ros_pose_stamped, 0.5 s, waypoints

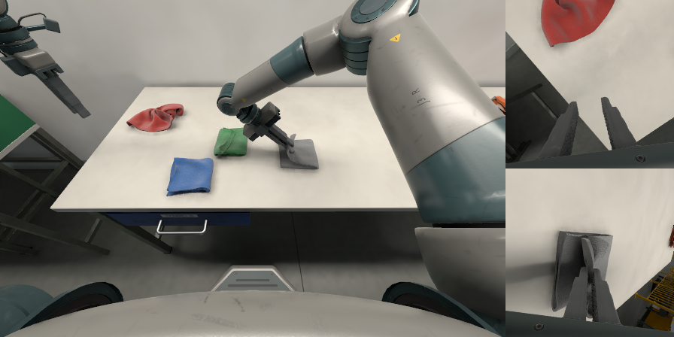R 579 -131 854, -3 -75 -66, -2 -66 76, 8. L 596 544 981, 1 -1 -100, -50 -87 0, 39. Base. Head 0 52. Camera 131 3 1288, 61 0 -79, 0 -100 0
right_pose: {position: {x: 0.5788, y: -0.1306, z: 0.8544}, orientation: {x: 0.910, y: -0.015, z: -0.009, w: 0.415}}
right_gripper: {position: 0.0076}
left_pose: {position: {x: 0.5962, y: 0.5438, z: 0.9809}, orientation: {x: 0.967, y: -0.256, z: 0.004, w: 0.001}}
left_gripper: {position: 0.0388}
base: {forward: 0.0000, left: 0.0000, turn_left: 0.000}
head: {pan: 0.000, tilt: 0.907}

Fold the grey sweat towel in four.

right_pose: {position: {x: 0.5788, y: -0.1192, z: 0.8349}, orientation: {x: 0.888, y: -0.015, z: -0.009, w: 0.460}}
right_gripper: {position: 0.0050}
left_pose: {position: {x: 0.5962, y: 0.5436, z: 0.9809}, orientation: {x: 0.967, y: -0.256, z: 0.004, w: 0.002}}
base: {forward: 0.0000, left: 0.0002, turn_left: 0.000}
